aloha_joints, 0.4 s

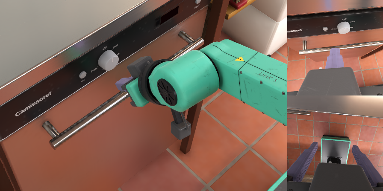R joints 111 7 -97 57 -70 98 -130, 465 37 981, 0 0 -100, 0 -100 0, 80. L joints 39 110 -59 114 99 -26 5, 466 471 853, 66 -10 -75, -6 -100 7, 0. Torso joints 652. Camera 98 801 1492, 41 -43 -81, -68 -73 4
[0.674, 1.925, -1.022, 1.998, 1.724, -0.446, 0.080, 0.00, 1.946, 0.116, -1.701, 0.987, -1.213, 1.705, -2.271, 1.00, 0.652]

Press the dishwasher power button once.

[0.520, 1.840, -1.134, 1.911, 1.692, 0.108, -0.002, 0.00, 1.939, 0.116, -1.691, 0.985, -1.224, 1.711, -2.270, 1.00, 0.652]
